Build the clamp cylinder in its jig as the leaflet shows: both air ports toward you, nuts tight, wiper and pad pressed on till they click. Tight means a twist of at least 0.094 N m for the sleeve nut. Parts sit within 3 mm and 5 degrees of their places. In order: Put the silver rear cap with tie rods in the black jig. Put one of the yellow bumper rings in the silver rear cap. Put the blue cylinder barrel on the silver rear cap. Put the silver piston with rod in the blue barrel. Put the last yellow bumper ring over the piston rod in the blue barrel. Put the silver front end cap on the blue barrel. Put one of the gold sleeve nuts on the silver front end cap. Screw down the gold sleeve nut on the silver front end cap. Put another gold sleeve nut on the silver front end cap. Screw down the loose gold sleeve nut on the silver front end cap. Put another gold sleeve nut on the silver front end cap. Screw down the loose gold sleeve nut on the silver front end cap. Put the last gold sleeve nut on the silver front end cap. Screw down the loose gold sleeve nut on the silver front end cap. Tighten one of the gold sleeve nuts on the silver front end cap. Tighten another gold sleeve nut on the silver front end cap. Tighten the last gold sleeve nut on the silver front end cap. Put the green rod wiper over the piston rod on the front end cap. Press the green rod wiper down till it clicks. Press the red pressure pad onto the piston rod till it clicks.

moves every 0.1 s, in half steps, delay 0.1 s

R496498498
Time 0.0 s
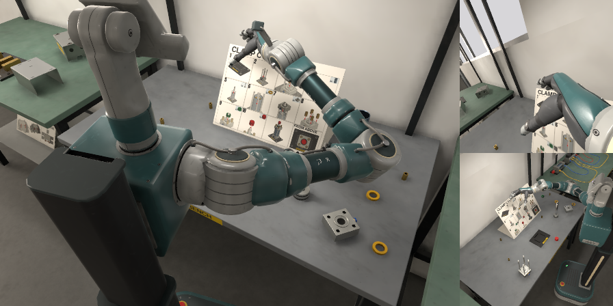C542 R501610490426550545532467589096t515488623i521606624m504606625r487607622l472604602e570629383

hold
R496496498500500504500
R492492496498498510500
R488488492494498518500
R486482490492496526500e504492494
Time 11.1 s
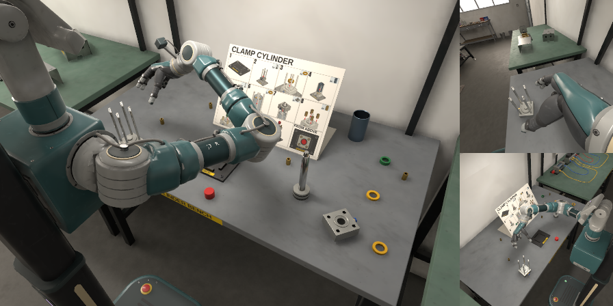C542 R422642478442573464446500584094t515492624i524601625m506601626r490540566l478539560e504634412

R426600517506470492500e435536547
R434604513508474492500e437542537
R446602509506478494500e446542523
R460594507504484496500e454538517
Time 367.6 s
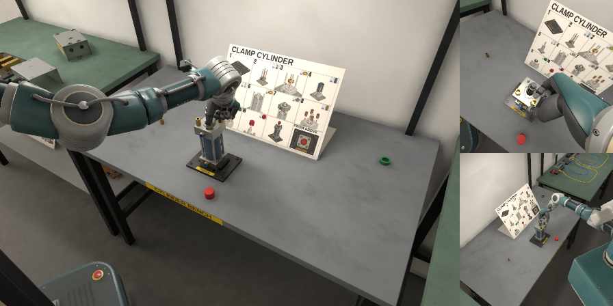C542 R479644441463593495538520590009t515530624i515564625m506543574r490540566l478539559e428583368

Rt500503500i500497500
R496498500500502500500t500505500i500495500
R496498498500504500500i500495500
Rt500499500i501495500
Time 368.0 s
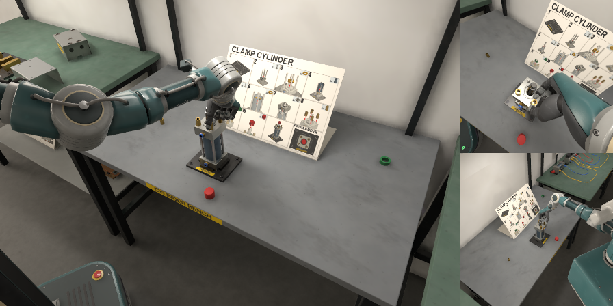C542 R479644441463593495538520590005t515532625i516560626m506543574r490540566l478539559e428584367

R498500500500506498500
R496500500500514500500t500505499i500495499
R496500496498540500500t501510498i501492497m500500497r500501498l501500498
R494500494498568500500t501514496i501490495r500500497
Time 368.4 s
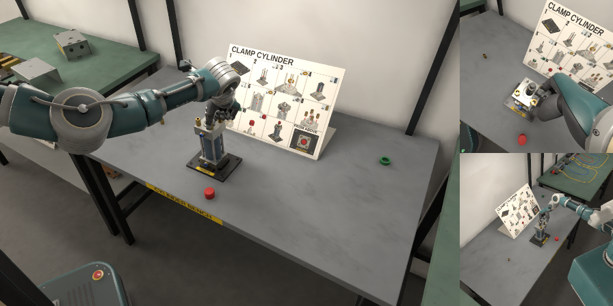C542 R479644441463593497543520588004t515532625i516558626m506543574r490540566l478539559e428584366

R494500492500588498500t502512496i502490496m500500497r500500497l501500497
R492498494500596500500t502512496i502488496m500500497r500500497
R492498494500598500500i502489497m500500497r500500497l500500498
R492500496500600500500t501510497i502488496m500500497r500500497l500500498
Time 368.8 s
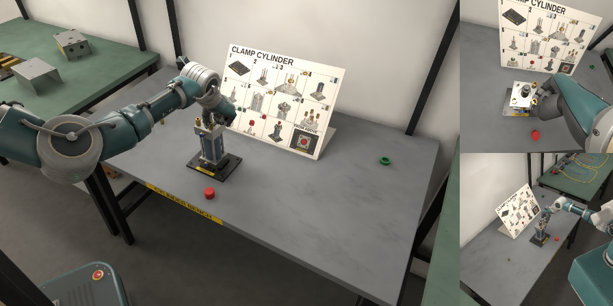C542 R479644440466593516582520553001t515535624i516559625m506544570r490540562l479539556e425590353

R490500498500604500500
R490500500500608500500m500500497r500501497l500501498
R488500500500610500500
R488498502500612500500t502511497m500500497l500501498
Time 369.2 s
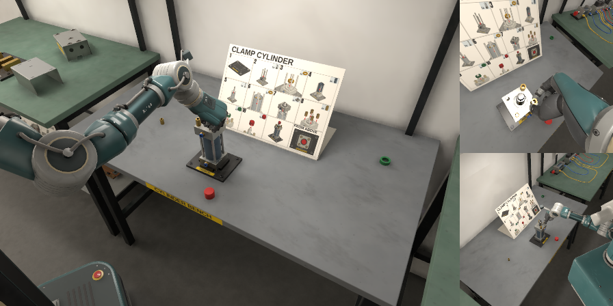C542 R479644440485593535597521487001t514535624i517558625m506544567r490540559l479540554e421596353

R488498502500608500500m500500497r500501498l500501498
R488498504500602500500e484504596
R490500504498578502500e491494580
R494498504498542502500t503511497m500501499r499502499
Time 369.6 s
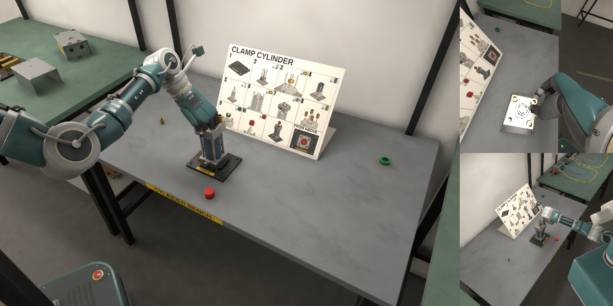C542 R478644440515592536557521421001t514535624i517558625m506544563r490541556l478541551e416600372

hold
hold
R496500502500486500500t503508498i501491497
R498500502500470500500t501503499i500497499
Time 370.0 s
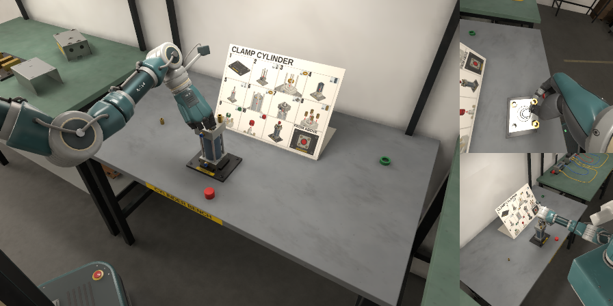C542 R478644440518592533548521415002t514535624i517558625m506545563r490543556l478541551e415600373

R500500500500446500500t500499500i500501500r500499500
R502500500500424502500t499499500i500501500
R504500500500406500500t499498500i500501500e521486420
R506500500500398500500t499497500i500501500
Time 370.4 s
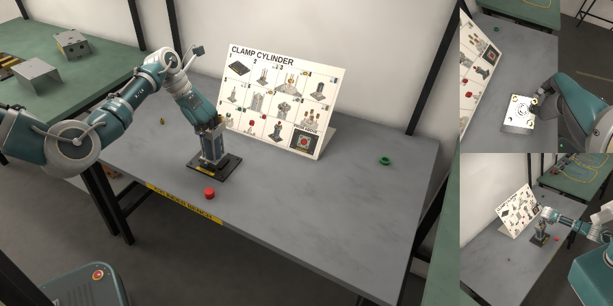C542 R478644440506593537573521435004t514533624i516561626m506545563r490542556l478541551e417600365

R506498502500394500500t500497500i500502500
R504496504502394500500i500502499
R504496506502396500500m500499501r500500501l500500501
R504498504502400500500m500501504r500499502l500500503e532456493
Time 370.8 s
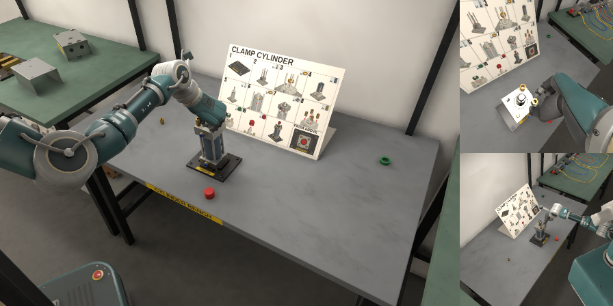C542 R479644440480593532598521500009t514530624i516563626m506545563r490542556l478541551e421596352

R504496506500402500500t501500500i499500500m500498507r500499506l500499503
R504496504500406500500m500499508l501498505
R500496510502406500500l501499503
R498496508502408500500m500500504r500500502l500500503
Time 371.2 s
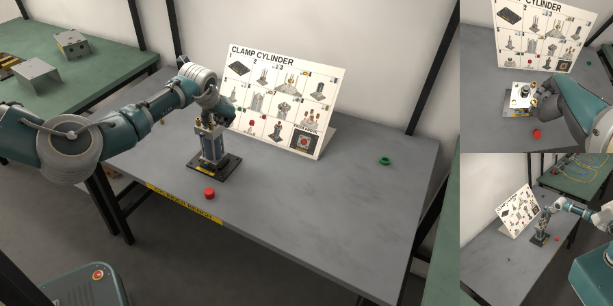C542 R479644440465593512576521562008t515530624i515564625m507543569r490541561l478540555e427588354

R496496508502426500500r500500502l500500502
R494496504500460500500m500500502r500500502
Rr500500502
Rr500500502l501500501
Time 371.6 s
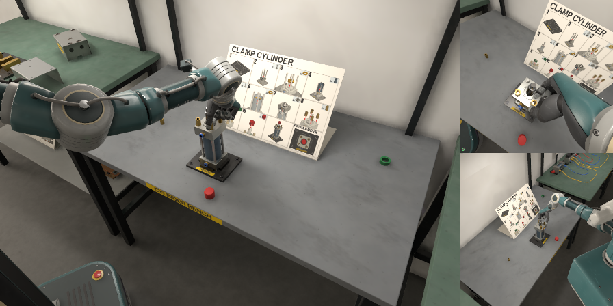C542 R479644442463593495538520590008t515530624i515564625m507543573r490541564l478540558e429583368

hold
hold
Rl500499501
Rt500505500i500496500
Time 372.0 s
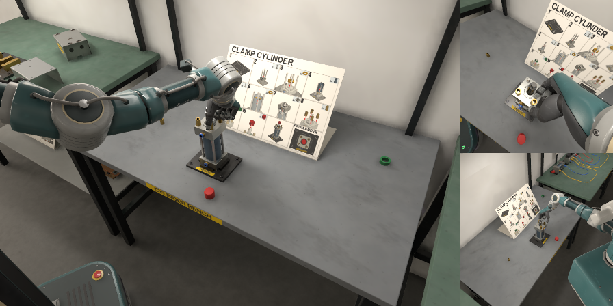C542 R479644441463593495537520591008t515530624i515563625m507543574r490541566l479540559e429583368

R498500500500502500500
Rt500505500i500496500
R496500500500504498500t500499500i500496501
R496498500500506498500i500496500
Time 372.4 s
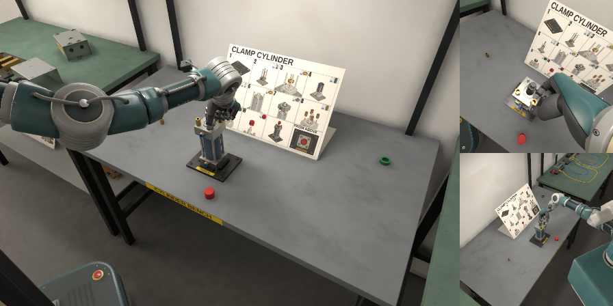C542 R479644441463593495538520590004t515533625i516560625m507543574r490541566l479539560e429583368

R496498500500508500500t500502499i500497499
R496498498500524500500t501508498i501495498l500500499
R496498496500554500500t501512497i501491497m500500497r500500497l501500498
R494498492500580500500t502515496i502489496l501500497
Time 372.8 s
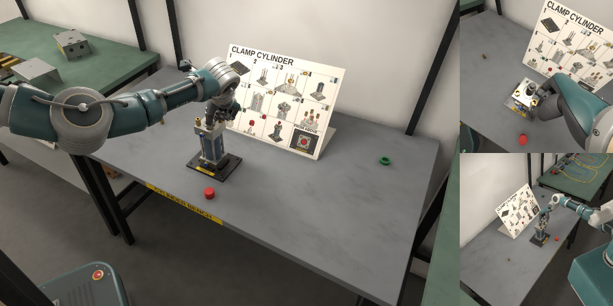C542 R479644441463593498545520587003t514532625i516557625m507543574r490541566l478539560e428584365

R494498492500590500500m500500497r500500497
R492500494500594500500t502512496m500500497r500500497l501501497
R492500496500596500500t502511497m500500497
R492500498500596500500m500500497r500500497l500500498
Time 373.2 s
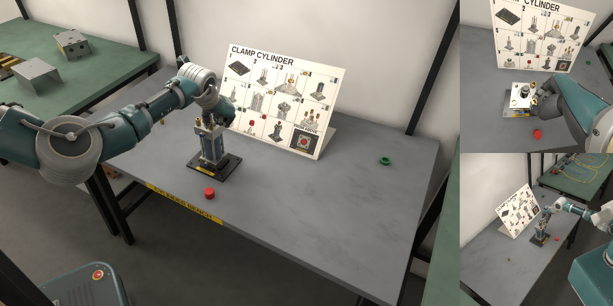C542 R479644440468593519586520547001t514535624i516558626m507543570r490541562l479539556e426589351

R490500498500600500500m500500497l500500498
R488500500500608500500m500500497r500501497l500500498
R488500500500612500500
R488500502500612502500t503512496m500500497r500501498l500501498
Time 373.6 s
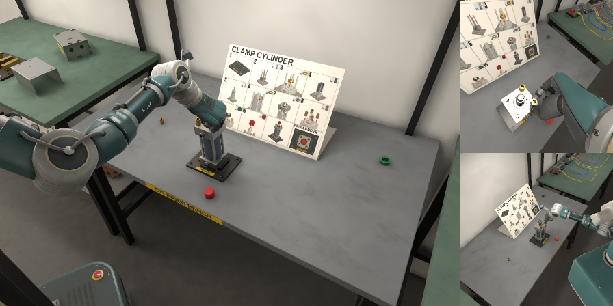C542 R479644440491592537594521472001t514534624i516558625m507544566r490541558l479540553e420597356

R488500504500606502500
R488498506498598502500
R490498506498568500500m500501499r499501499l500501499
hold
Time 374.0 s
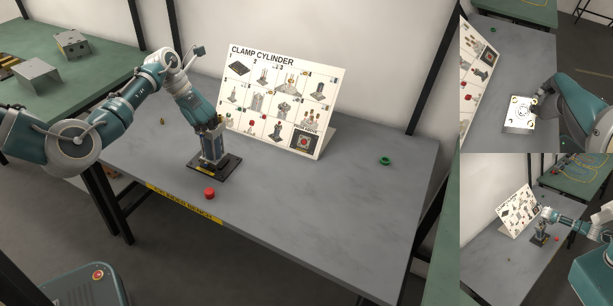C542 R478644440516592535554522418001t514535624i516558625m507544564r490542557l478540552e416600372

hold
R496500502500500502500
hold
R496498502500496502500t503506498i501493498e508492496
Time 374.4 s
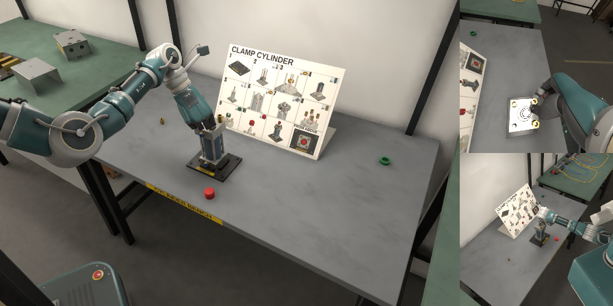C542 R478644440519592534548521415001t514535624i516558626m507545563r490542556l478541551e416600373

R498500502500482502500t500501500i500499500
R500500500500464500500t500499500i500501500
R502500498500440500500t500498500i500501500
R502500498500420500500t500498500i500501500
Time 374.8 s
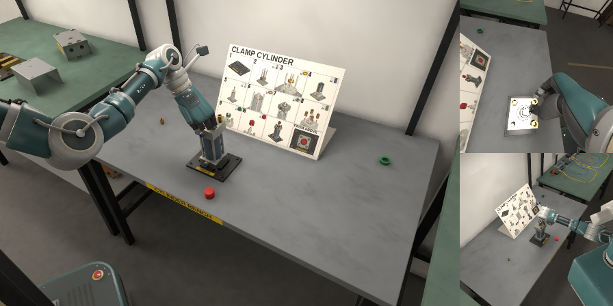C542 R478644440514592535558521421003t514534624i516560626m507545563r490542556l478541551e417599370

R504500498500404500500t500497500i500502500e519484422
R504500500500396500500t500497500i500503499
R506498502500392500500t500498500
R504498506500394500500i499501500m500499504r500499502l500500502
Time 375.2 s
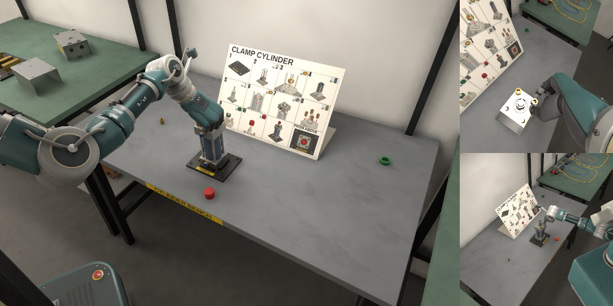C542 R479645440488593536595521479008t514530624i516563625m507545563r490542556l478541551e421596353

R504496506502400500500t501500500m500499506r500498506l500499503
R504496506502404500500m500499504l501498506e530458498
R504496504502406500500m499500506
R504496506500408500500r500500502l500500503
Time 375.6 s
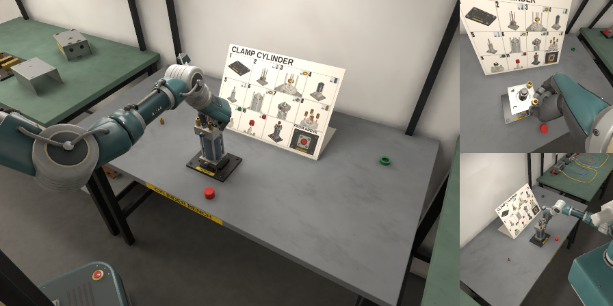C542 R479645441468593519587520545008t514530624i515564626m507543568r490540562l478540556e427588352

R498496508500408500500m500500505r500500502l500500502
R498496510500408500500
R496496506502432500500r500500502
R494496504502466500500r500500502l501500501
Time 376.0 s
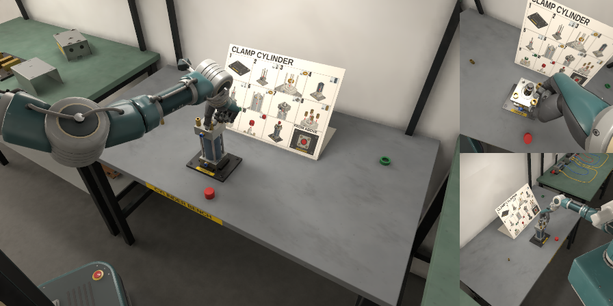C542 R479644441462593497544521587008t515530624i515564626m507543574r490540564l478539558e429583367

hold
hold
hold
hold
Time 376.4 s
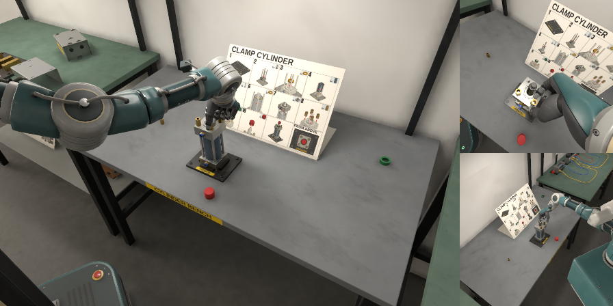C542 R479644441463593495537520591008t514530624i515564626m507543574r490540566l479539559e429583367

Ri500497500
R498498500500502500500t501505500i501494500
R498498500500504500500i501493500
R498500500500506498500i501493500
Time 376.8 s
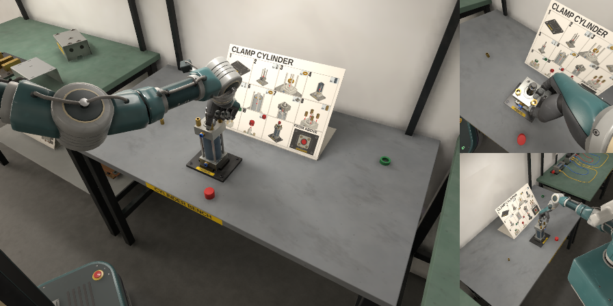C542 R479644441463593495538520590006t515531624i515561626m507543574r490540566l479539559e429583367

R496500500500506498500t500501499i500497499
R496500500498512500500t501506498i501494498
R496500496498540500500t501511497i502491496m500500497r500500497l500500498
R496498494500570500500t501513497i502489496
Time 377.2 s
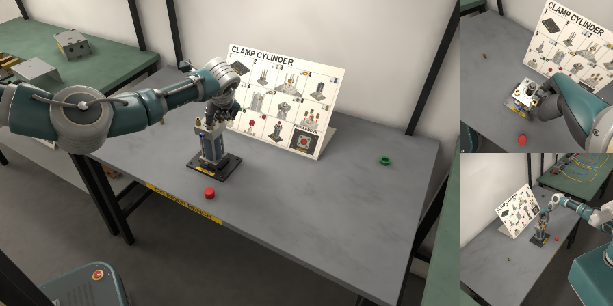C542 R479644441463593497545521587003t515532624i516557626m507543574r490540566l479539559e429584363

R492498492502586500500m500500497r500500497l501500497
R492498494500592500500i501489496m500500497r500500497
R492500496500594500500m500500497l501501498
R492500496500596500500m500500497r500500497l500500498
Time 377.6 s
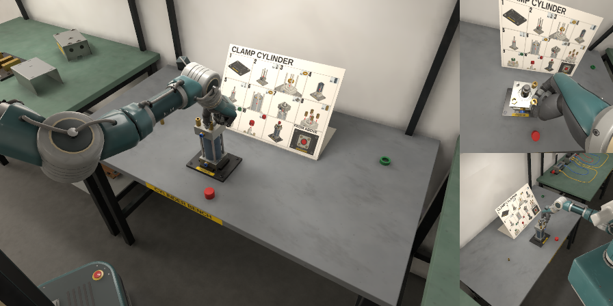C542 R479644440468593519586520547001t514534624i516558626m507543569r490540562l479539556e426589350

R490500496500598500500
R488500498500604500500t503511497m500500497r500501497l500500498
R488500500500610500500
R488500502500612502500m500500497r500501498l500501498
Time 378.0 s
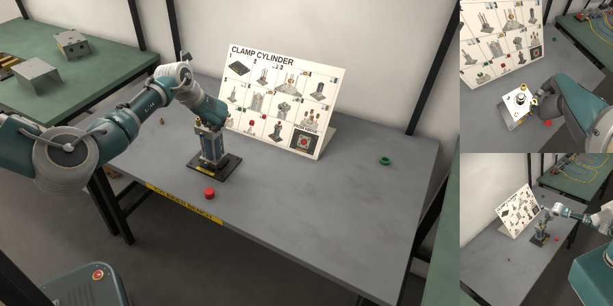C542 R479644440484593534598520491001t514534624i516558626m507543567r490540559l479540554e423594351

R488500504500610502500
R488500506500604502500
R490500506498586500500m500501499r500501499l500501499e487498586
R492498504498548502500
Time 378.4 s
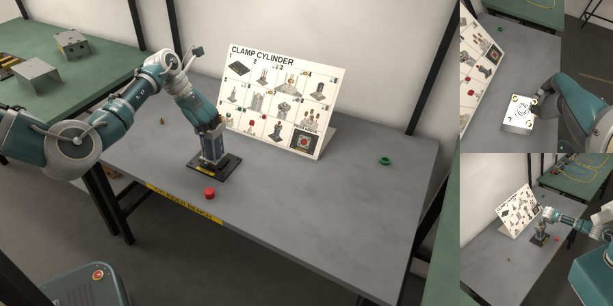C542 R478644440514592537559522422001t514534624i516558626m507544564r490541557l478541552e417599370

R494498504498516502500
hold
hold
R496500502500486500500t502506498i501493498
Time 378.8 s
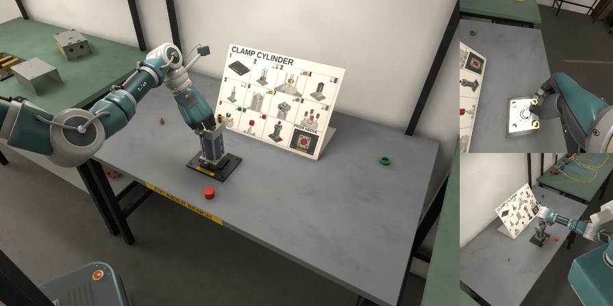C542 R478644440518592534548521415002t514534624i516558626m507544563r490542556l478541551e417598372

R498500502500470500500t500501500i500499500
R500500500500446500500t500499500i500501500
R502500500500426502500t500498500
R504500500500408500500t500497500i500501499e519486424
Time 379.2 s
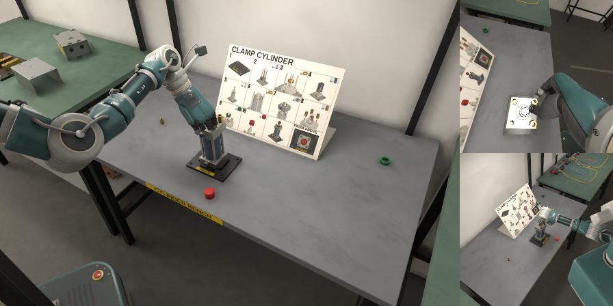C542 R478644440512592536564521426004t514534625i515560626m507545563r490542556l478541551e418599367

R506500502500398500500t500497500i500501499
R506498502500394500500t500497500i500502499
R504496504500394500500i500502500
R504496504502398500500m500500502r500499502l500499501e524462472
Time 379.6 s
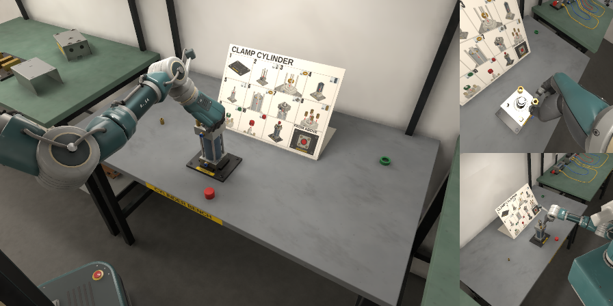C542 R479645440483593533597521491009t514530624i515563625m507545563r490542556l478541551e423594352

R504498504502402500500m500499505r500499504l500499504
R504498504502406500500m500499504l500499503
R502498506500406500500t501500500m499499507r500499506l501499505
R500496508500408500500l501499504
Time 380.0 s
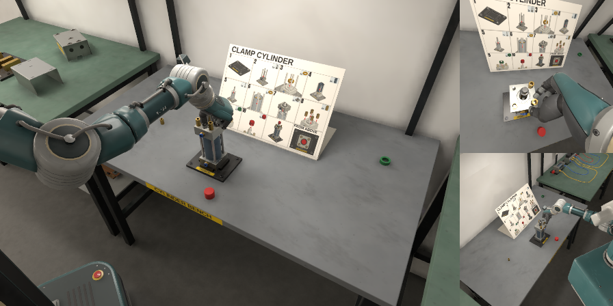C542 R479645441466593516582520554009t514529624i515564626m507543568r490541560l478540555e427587354

R498496508500408500500m500500505r500500504l501499504
R496496506502424500500r500500502
R496496504502456500500m500501502
Rr500500501
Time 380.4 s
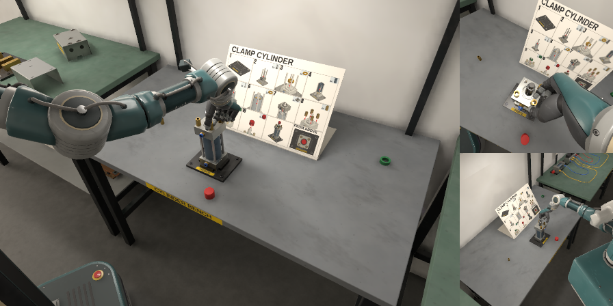C542 R479644441462593497544520588009t515529624i516564626m507543573r490540565l479539559e429583365

hold
hold
hold
hold
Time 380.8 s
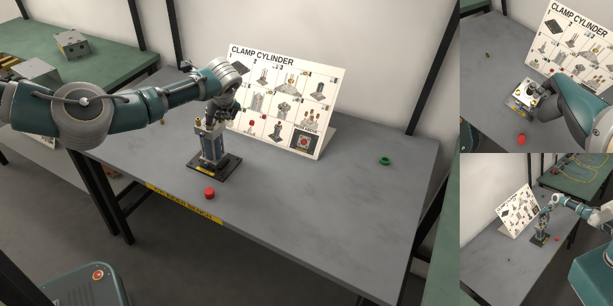C542 R479644441463593495538520590009t515529624i516564626m506544574r490540566l479539559e429582368

Rt500505500i500495500
R496498500500502498500
Rt500505500i501494500
R496498500500504500500t500500499i501494500
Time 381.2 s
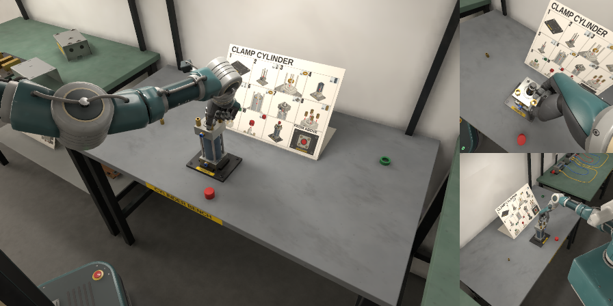C542 R479644441463593495538520590005t515532625i516560626m506544574r490540566l479539559e429583367

R496498500500506500500t500502500i500497500
R496500500498514500500t500506498i500495498m500500499r500500499
R496500496498540500500t501512497i501492497m500500497r500500497l500501498e499508456
R496500494500568500500t502514496i502489496l501500497
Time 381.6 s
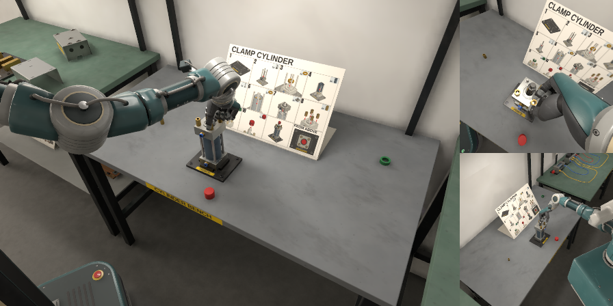C542 R479644441463593497545520587003t515532625i516557626m506544574r490540565l479539559e429584363

R494498492500586500500i502490496m500500497r500500497l501500497e487524430
R492498494500592500500t502513496i502489496m500500497r500500497l501501498e481528446
R492500496500594500500m500500497r500500497l500500498
R492500496500596500500m500500497r500500497l500500498
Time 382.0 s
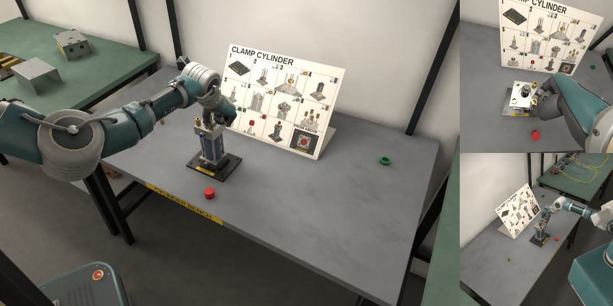C542 R479644440466593516581521554001t514534624i516558626m506544570r490540562l479540556e427587352

R490500498500600500500
R490500498500606500500t503511497m500500497r500501497l500501498
R488500500500610500500
R488500502500612500500m500500497l500501498e483524570
